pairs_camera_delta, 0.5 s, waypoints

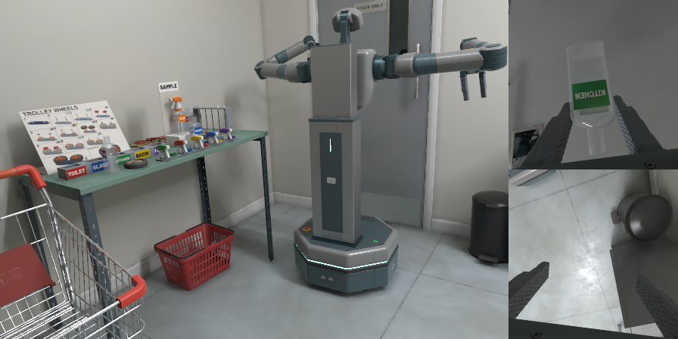R 1128 -371 1947, 16 98 9, 89 -18 42, 126. L 546 -718 2591, 75 37 55, -52 -18 83, 58. Base. Camera 1222, -8 -96 -26

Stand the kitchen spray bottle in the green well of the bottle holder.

R: position x=-5 y=-57 z=-16 | L: position x=-4 y=-57 z=-16 grip=-3 | base forward=+0 left=+0 turn_left=+0.0
